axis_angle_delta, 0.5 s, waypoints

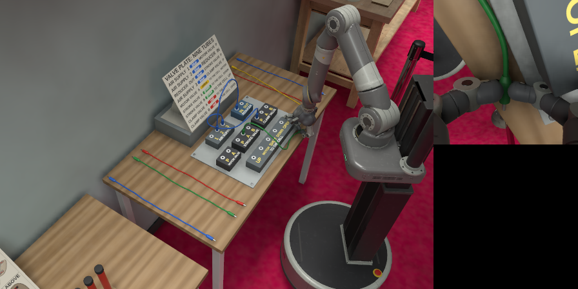R 275 -295 848, 3 -11 -99, 54 -84 11, 4, tips 0 -15 158, 30 109 169, 0 12 160, -30 107 171. Base. Camera 625 1178 2344, 3 -67 -74, -100 -6 0

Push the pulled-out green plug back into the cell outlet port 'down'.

position: -0.7 -2.9 5.6; rotation: 0.70 0.52 0.49 1.6; gripper: 0.0; thumb: 0.0 1.6 -1.1; index: 0.0 -1.3 0.7; middle: 0.0 -2.7 -1.9; ring: 0.0 -0.6 0.3
base: 0.0 0.0 0.0
